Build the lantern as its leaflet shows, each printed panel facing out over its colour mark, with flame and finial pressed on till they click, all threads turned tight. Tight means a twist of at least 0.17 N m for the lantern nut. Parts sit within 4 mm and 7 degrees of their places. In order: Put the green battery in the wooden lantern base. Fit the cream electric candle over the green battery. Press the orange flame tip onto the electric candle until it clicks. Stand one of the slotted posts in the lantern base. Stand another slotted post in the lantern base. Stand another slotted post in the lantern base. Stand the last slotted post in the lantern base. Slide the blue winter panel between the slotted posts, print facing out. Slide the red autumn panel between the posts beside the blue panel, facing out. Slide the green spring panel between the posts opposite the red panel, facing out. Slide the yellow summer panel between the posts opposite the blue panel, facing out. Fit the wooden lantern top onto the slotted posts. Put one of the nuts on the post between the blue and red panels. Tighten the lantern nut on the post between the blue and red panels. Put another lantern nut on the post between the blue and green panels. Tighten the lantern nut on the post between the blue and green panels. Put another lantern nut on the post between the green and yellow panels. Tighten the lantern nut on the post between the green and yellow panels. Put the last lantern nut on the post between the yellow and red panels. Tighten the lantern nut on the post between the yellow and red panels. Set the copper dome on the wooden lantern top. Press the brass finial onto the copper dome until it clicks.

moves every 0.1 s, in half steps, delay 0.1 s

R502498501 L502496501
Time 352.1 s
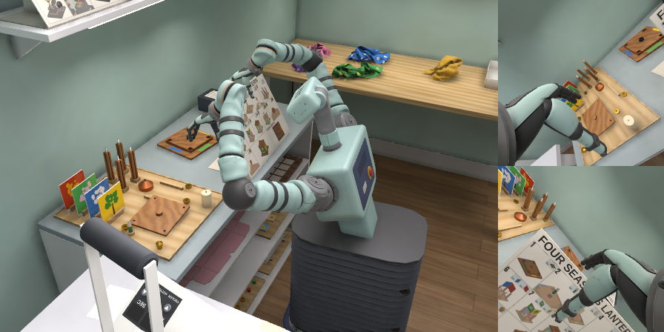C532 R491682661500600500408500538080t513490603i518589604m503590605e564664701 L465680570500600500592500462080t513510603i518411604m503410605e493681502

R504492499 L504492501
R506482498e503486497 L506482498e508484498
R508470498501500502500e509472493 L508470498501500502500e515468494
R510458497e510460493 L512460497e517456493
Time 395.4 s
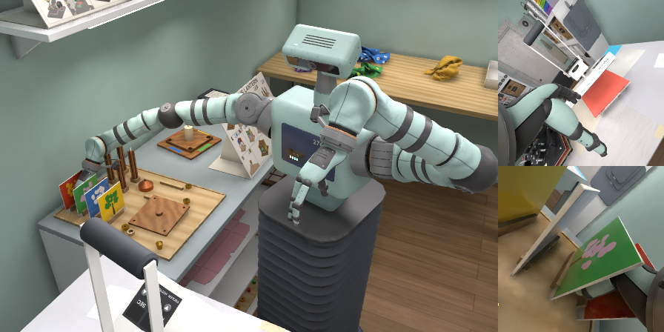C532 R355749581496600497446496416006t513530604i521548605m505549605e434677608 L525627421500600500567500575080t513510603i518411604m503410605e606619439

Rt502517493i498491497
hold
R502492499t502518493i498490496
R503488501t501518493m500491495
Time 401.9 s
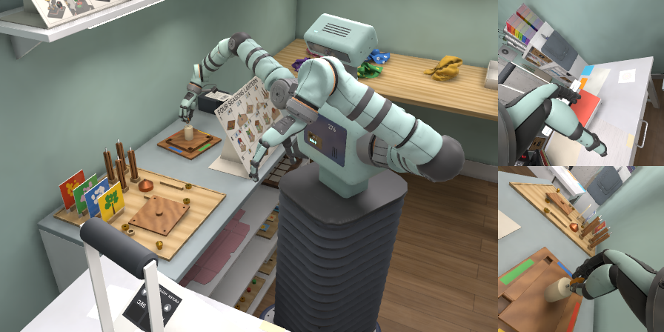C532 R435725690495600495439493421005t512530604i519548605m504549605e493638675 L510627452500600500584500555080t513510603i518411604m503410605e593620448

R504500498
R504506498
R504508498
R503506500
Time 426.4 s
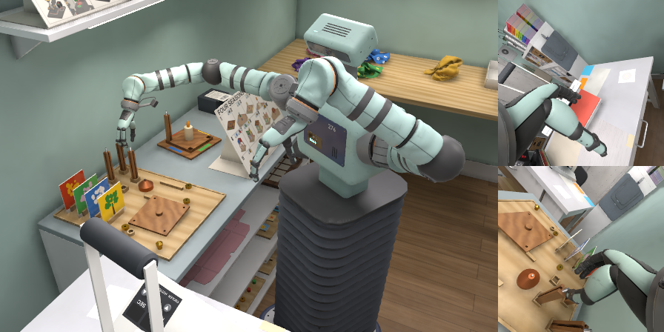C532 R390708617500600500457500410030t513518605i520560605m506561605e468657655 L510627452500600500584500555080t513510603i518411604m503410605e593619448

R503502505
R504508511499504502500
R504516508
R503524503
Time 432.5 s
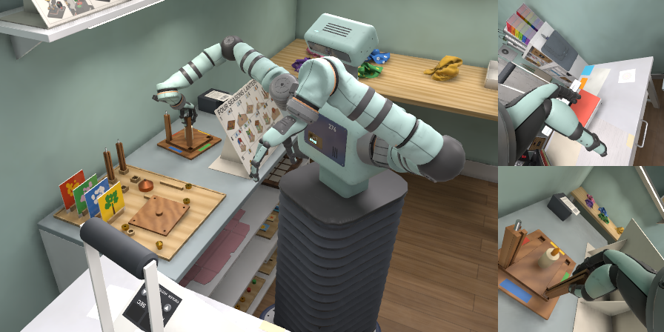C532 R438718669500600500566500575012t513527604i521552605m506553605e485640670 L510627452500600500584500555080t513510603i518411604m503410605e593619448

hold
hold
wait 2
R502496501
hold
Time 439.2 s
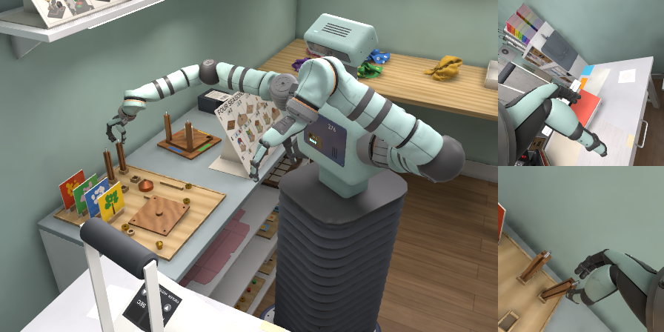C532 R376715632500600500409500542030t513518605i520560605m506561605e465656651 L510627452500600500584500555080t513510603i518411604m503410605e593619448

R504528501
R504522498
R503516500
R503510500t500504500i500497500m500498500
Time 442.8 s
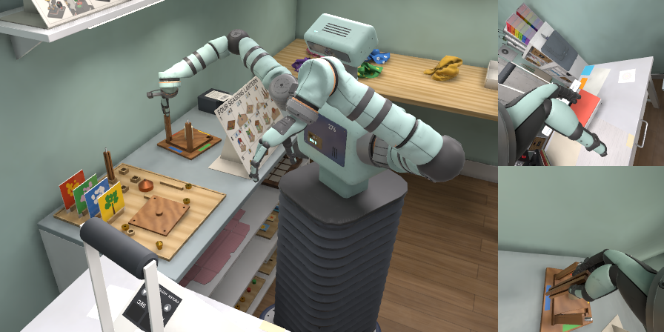C532 R421704669499600500479500598012t512527604i521551605m505552605e490635672 L510627452500600500584500555080t513510603i518411604m503410605e593619448

R590492563500564497500
R587502561500566497500
R587516558500566497500e526492509
R584528555501562498500e521498510
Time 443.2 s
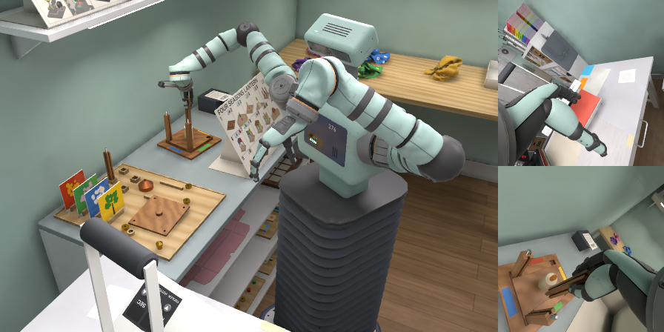C532 R440704682499600500527501596012t513527604i521551605m505552605e499629675 L510627452500600500584500555080t513510603i518411604m503410605e593619448

R575538548501554498500
R562542542501544498500
R541542526500528497500
R521536512500512500500
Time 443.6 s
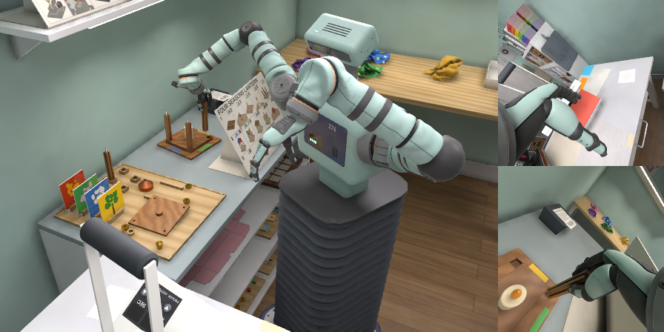C532 R454713692500600500560500580012t513527604i521551605m505552605e502629677 L510627452500600500584500555080t513510603i518411604m503410605e593619448

R509520505500504500500
R504504501
hold
hold
R506500500500498500500
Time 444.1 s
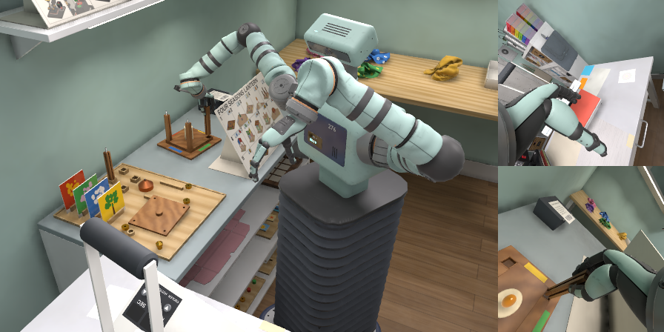C532 R456718693500600500563500578012t513527604i521551605m505552605e501630677 L510627452500600500584500555080t513510603i518411604m503410605e593619448

R507504498500494500500
R506506500
R503506500
R503506500
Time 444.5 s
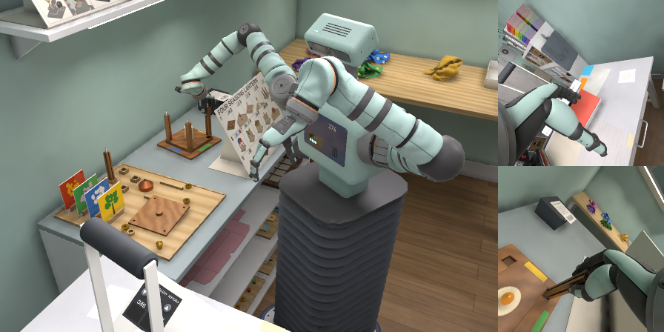C532 R456719693500600500561500579012t513527604i521551605m505552605e501630677 L510627452500600500584500555080t513510603i518411604m503410605e593619448

R503504500
R503502500
R503502500
R503504500
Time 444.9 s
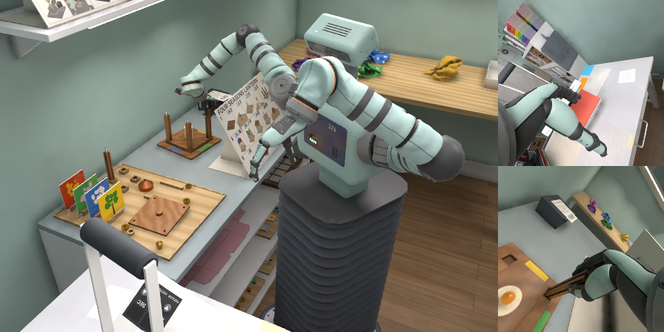C532 R456721693501600500561500579012t513527604i521551605m505552605e500631676 L510627452500600500584500555080t513510603i518411604m503410605e593619448

hold
R501500498i497489496
hold
hold
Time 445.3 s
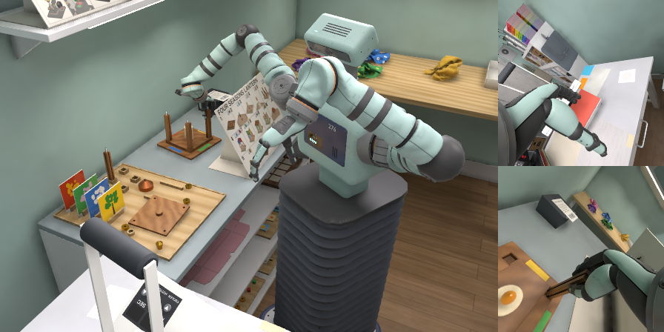C532 R456722693500600500561500579012t513527604i521551605m505552605e499631676 L510627452500600500584500555080t513510603i518411604m503410605e593619448

hold
R504502498
R504508498
R503510500
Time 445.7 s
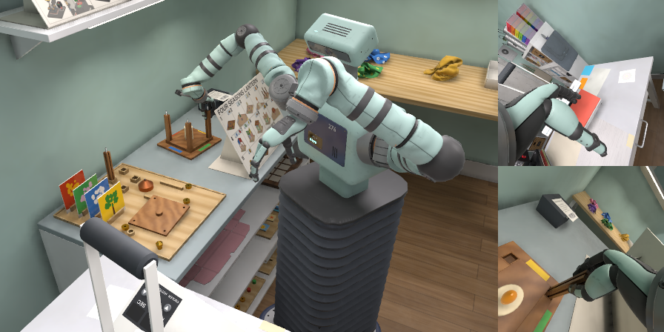C532 R456722693500600500561500579012t513527604i520552605m505552605e499631676 L510627452500600500584500555080t513510603i518411604m503410605e593619448

R502506501t501514495i499491497m500495497
Rt500505499i500497499m500498499
Rt500499500i500501500m500501500
Rt500499500i500502500m500501500
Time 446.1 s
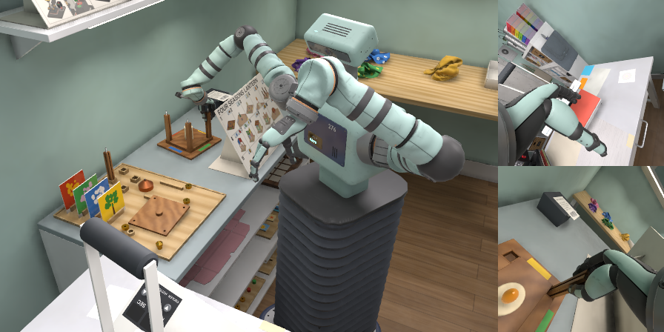C532 R456725693501600500561500579013t513526604i520552605m506552605e498632676 L510627452500600500584500555080t513510603i518411604m503410605e593619448

Rt500499500i499502500m500502500
Rt500498500i500502500m500502500
R503498500t500495500i500505500m500505500
hold
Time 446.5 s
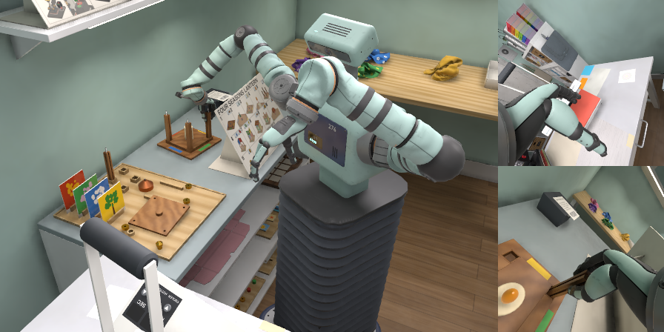C532 R456724693500600500561500579017t513524605i519554606m506554605e498632676 L510627452500600500584500555080t513510603i518411604m503410605e593619448

Rt500497500
hold
hold
hold
R503464500
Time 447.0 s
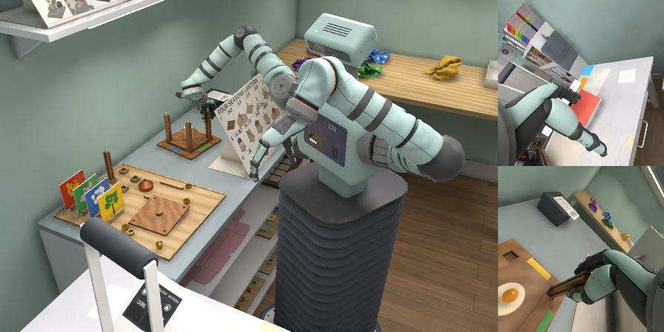C532 R456725693500600500561500579026t513520605i520559606m506558605e498632676 L510627452500600500584500555080t513510603i518411604m503410605e593619448

R501430498t500498500i500502500m500502501
R492412488500494500500
R479410472500486500500m500502500e524482502
R456430450500474500500e501498498
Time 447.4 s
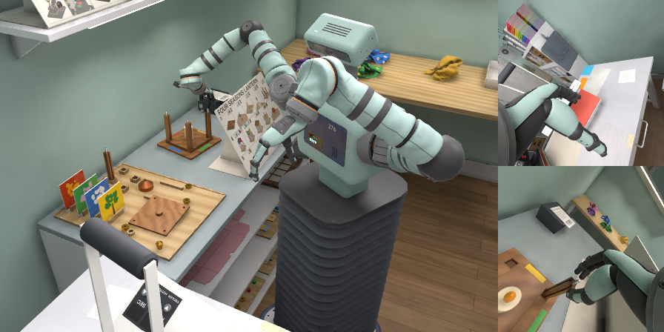C532 R454710692500600500558500581029t513519605i520560606m506560606e503628676 L510627452500600500584500555080t513510603i518411604m503410605e593619448

R434456429500462500500
R422476419500454500500
R419486416500450500500
R421494417500448500500
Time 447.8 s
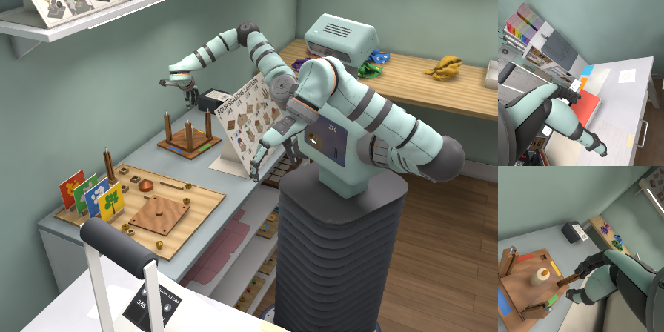C532 R440702676500600500532500595029t513518605i520561606m506561605e499629675 L510627451500600500584500555080t513510603i518411604m503410605e593620448

R422500419499446502500
R422504421499446502500
R420506422499446502500
R417506422499446502500
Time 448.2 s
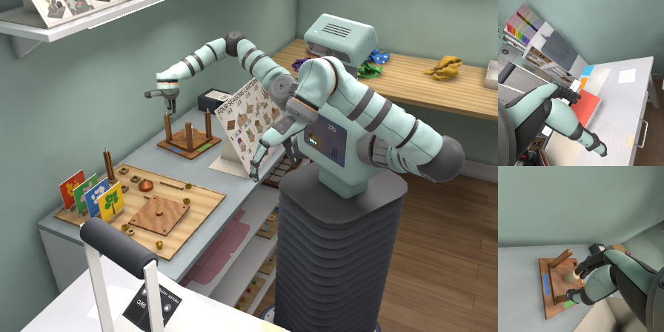C532 R422702659501600500492500600030t513518605i520561606m506561605e487637671 L510627452500600500584500555080t513510603i518411604m503410605e593620448

R415506423499446502500
R414506425500448503500e450530457
R414506425500448503500e451528453
R413504426500448503500
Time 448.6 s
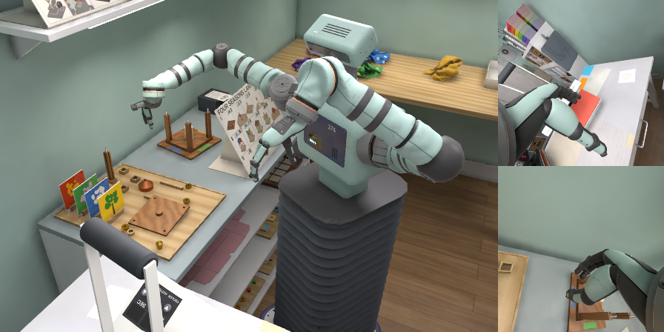C532 R402705642501600500454500589030t513518605i520561606m506561605e476645663 L510627452500600500584500555080t513510603i518411604m503410605e593620448

R413504429499448502500
R413502429497450503500
R415498431499452504500
R421496439499456504500
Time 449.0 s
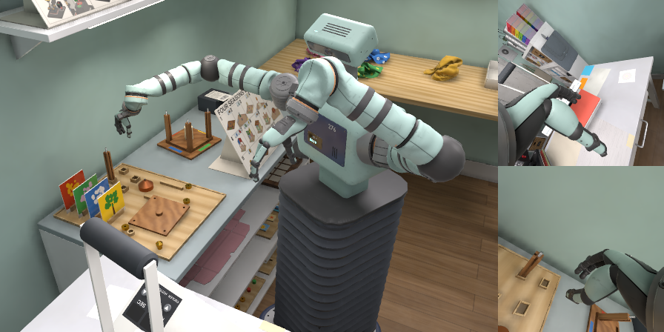C532 R383706626502600500424501566030t513518605i520561606m506561605e466652651 L510627452500600500584500555080t513510603i518411604m503410605e593619448

R433498449500464503500
R454506464500476503500
R474514481499486504500
R491508492499492504500
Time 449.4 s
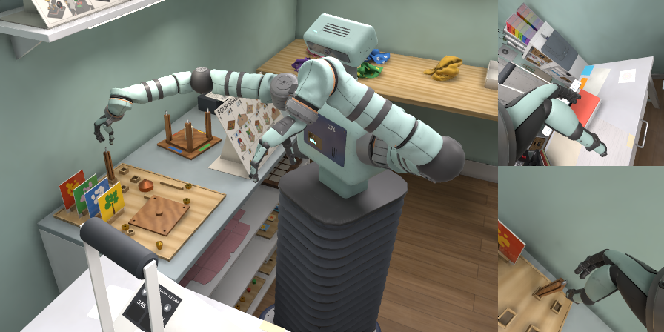C532 R370707617501600500411501547030t513518605i520561606m506561605e459657637 L510627451500600500584500555080t513510603i518411604m503410605e593619448

hold
hold
hold
R500510500
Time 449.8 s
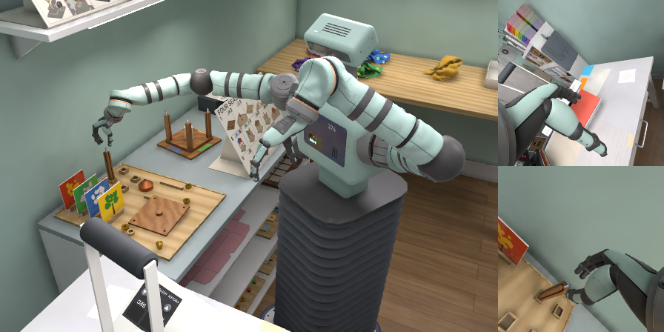C532 R369708616500600500410500544030t513518605i520561606m506561605e459659636 L511627452500600500584500555080t513510603i518411604m503410605e593619448

R500526500500498500500
R503536500
R503540500
R502540501
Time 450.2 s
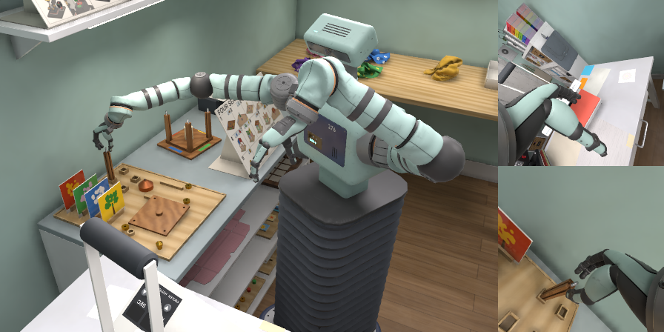C532 R368714616500600500410500544030t513518605i520561606m506561605e459661635 L510627451500600500584500555080t513510603i518411604m503410605e593619448

R503536500
R504530501
R504524501
R504516498
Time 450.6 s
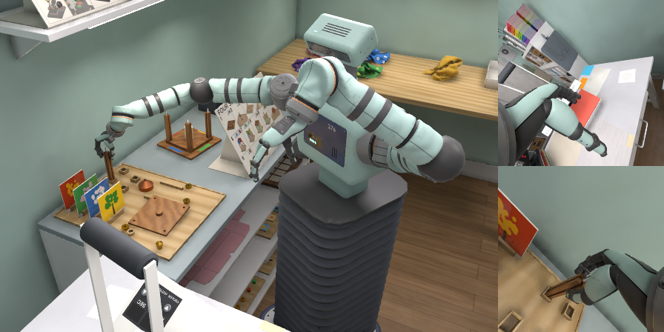C532 R368723616500600500410500544030t513518605i520561606m506561605e459666634 L510627452500600500584500555080t513510603i518411604m503410605e593619448

R503510500t500504500i500496500m500498500
Rt500506500i500494500m500495500
Ri500494500
Rt500505500i500494500m500495500
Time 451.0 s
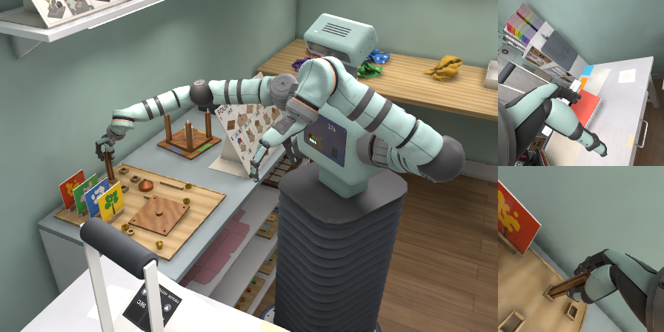C532 R368726616500600500410500544022t513522605i520557606m506558605e459668633 L510627451500600500584500555080t513510603i518411604m503410605e593619448

Rt500504500i500494500m500495500
Rt500504500i500494500m500495500
Rt500499500i500499499m500495500
Rt500504499i500496499m500499500
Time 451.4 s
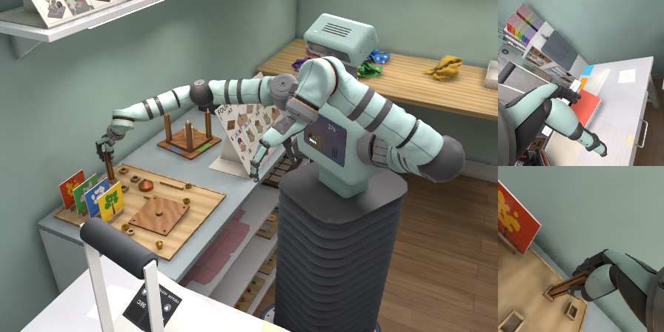C532 R368726616500600500410500544015t512525605i520552606m506553605e459668633 L510627452500600500584500555080t513510603i518411604m503410605e593619448

Rt501512496i499494498m499497498
Rt502520493i499491497m499495497
Rt503521492i498490496m499492496
R504492501t503519493i498489496
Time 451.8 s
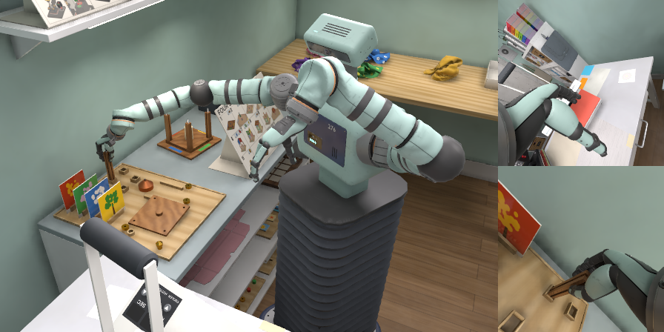C532 R368726616500600500410500544013t512526604i521551606m505552605e459668633 L510627451500600500584500555080t513510603i518411604m503410605e593619448

R504488501
R503482500
R503474500
R503466500
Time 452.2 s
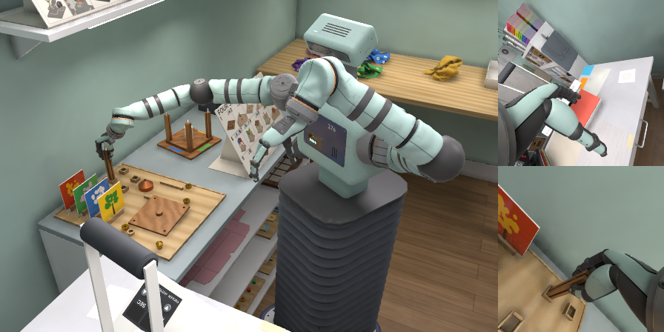C532 R368724616500600500410500544012t512527604i520551606m505552605e459667633 L510627452500600500584500555080t513510603i518411604m503410605e593619448

R504464498
R506476500
R504488501
hold
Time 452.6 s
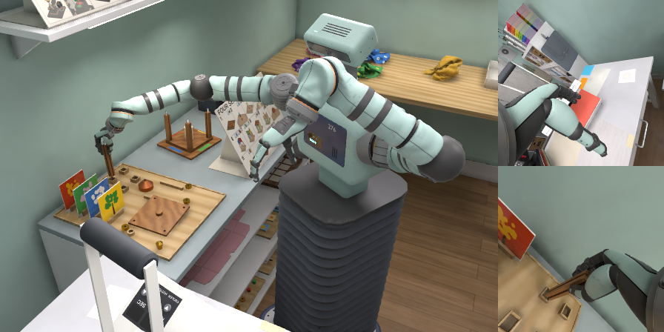C532 R369718616500600500410500544012t512527604i520551606m505552605e459664635 L510627451500600500584500555080t513510603i518411604m503410605e593619448

hold
R519490527500502500500
R536482557502506501500
R547478581500508500500
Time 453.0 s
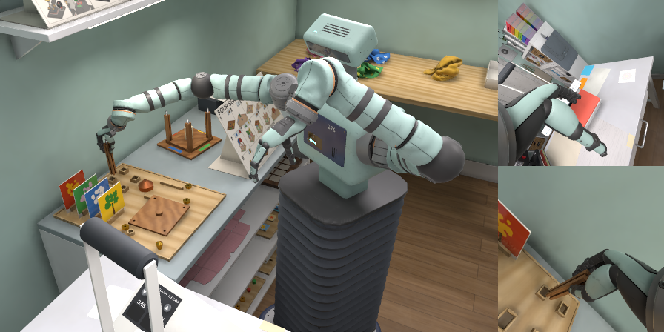C532 R371717620500600500411500545012t512527604i520551606m505552605e460663638 L510627451500600500584500554080t513510603i518411604m503410605e593619448

R552476596498508499500
R553476602500508500500
R551476604500508500500
R548478604500506497500
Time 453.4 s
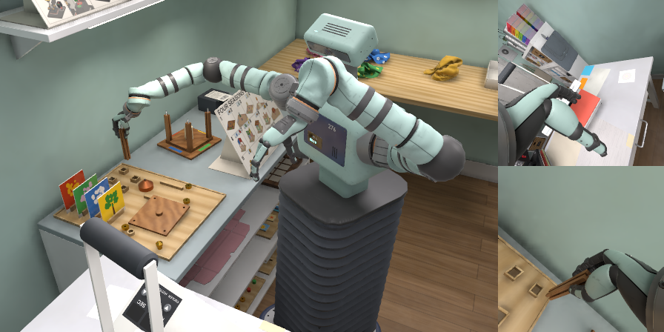C532 R381713640499600500413499550012t512527604i520551606m505552605e468655656 L511627452500600500584500555080t513510603i518411604m503410605e593619448

R548478604500504497500
R548480604
R548482604500502500500
R550482605
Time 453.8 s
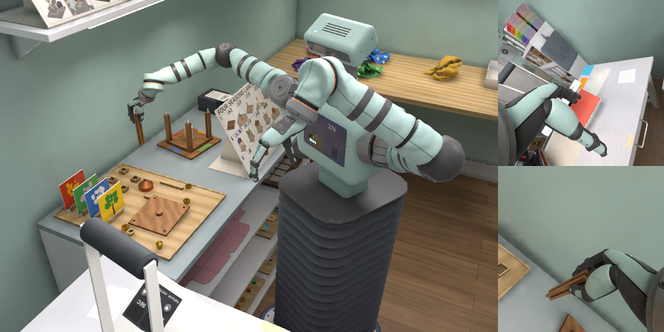C532 R391710663500600500415500552012t512527604i520551606m505552605e480646668 L510627452500600500584500555080t513510603i518411604m503410605e593619448

R551484604
R555486599
R559488597498502499500
R566492592500504500500
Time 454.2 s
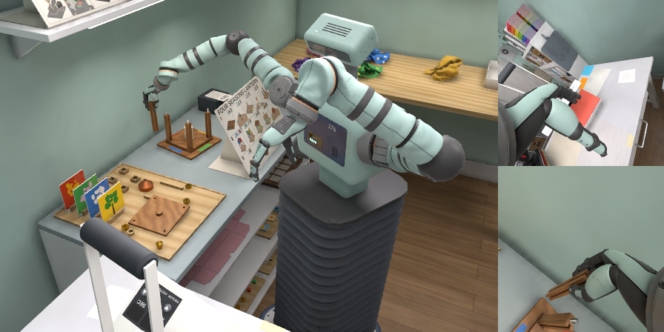C532 R402707686500600500415500552012t512527604i520551606m505552605e490636673 L510627452500600500584500555080t513510603i518411604m503410605e593619448

R574496586501504498500
R583500578501506498500
R588508566500510500500
R582518551500512500500
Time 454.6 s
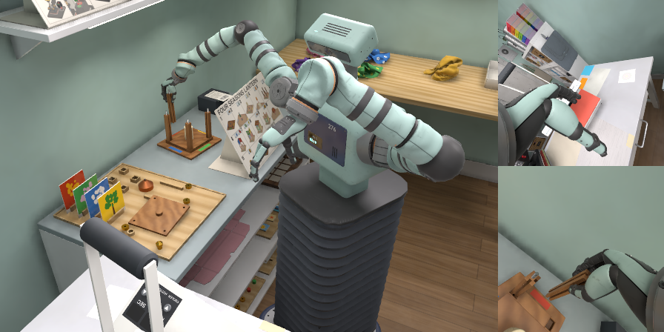C532 R419708704500600500417499556012t512527604i520551606m505552605e498627674 L510627452500600500584500555080t513510603i518411604m503410605e593619448

R570528535498510499500
R543536518498506499500
R519538506501504498500
R507524501
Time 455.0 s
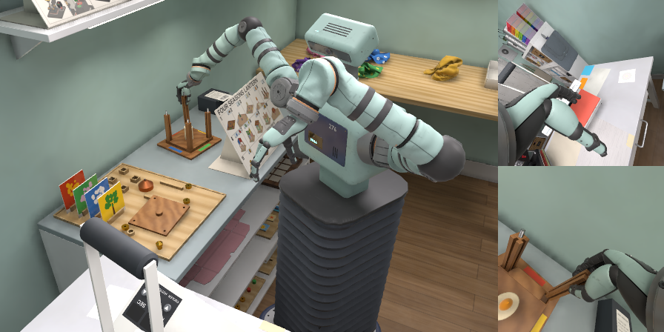C532 R431715711500600500421500561012t512527604i520551606m505552605e501624673 L511627452500600500584500555080t513510603i518411604m503410605e593619448

hold
R504496498t503518494i498488496
hold
hold
